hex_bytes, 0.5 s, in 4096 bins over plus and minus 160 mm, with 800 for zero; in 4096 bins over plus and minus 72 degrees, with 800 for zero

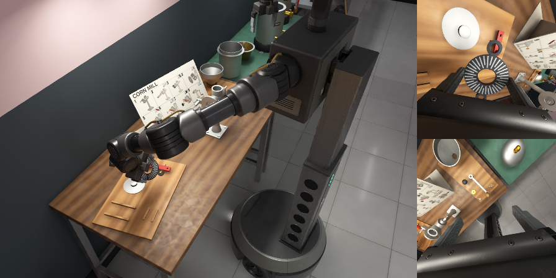R 262 712 1522, 0 100 0, 87 0 49, 110. L -258 1025 887, 23 83 51, 28 -56 78, 93. Base. Camera 1155, 0 69 72, 100 1 0

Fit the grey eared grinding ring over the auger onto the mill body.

800800800800800800000643C8F9845CC7BD8423F3800800800
